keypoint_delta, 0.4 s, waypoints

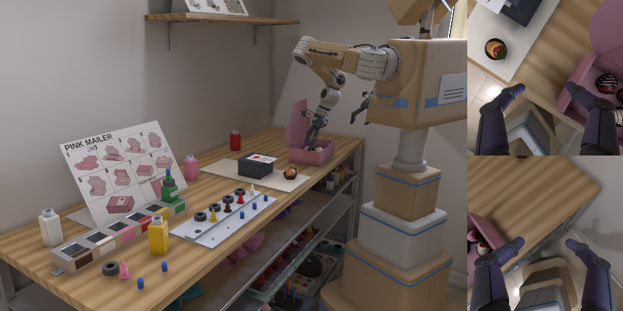R 647 423 1836, -24 87 44, 96 14 24, 67, tips 0 -42 146, 0 41 147. L 327 461 1555, -36 93 0, 0 0 100, 65, tips 0 41 146, 0 -41 147. Base. Camera 578, 0 31 95, 100 1 0

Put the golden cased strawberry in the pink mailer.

R499500500497499498505500501t500499500i500500500 L438505426471499450542499475t500500500i500500500 B500500500
